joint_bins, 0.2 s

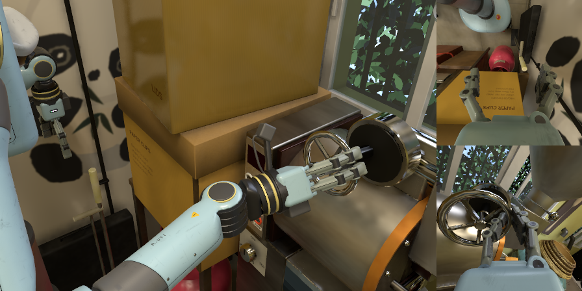R joints -14 29 113 -65 -26 -126, 513 -419 1246, 96 -25 13, -28 -77 58, 11. L joints -27 1 137 1 -110 1, 201 241 1033, 0 0 -100, 0 100 0, 104. Torso joints 701. Camera 13 -738 1650, 48 67 -56, 81 -58 0

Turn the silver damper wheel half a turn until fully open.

128 128 128 128 128 128 16 128 128 128 128 128 128 255 128
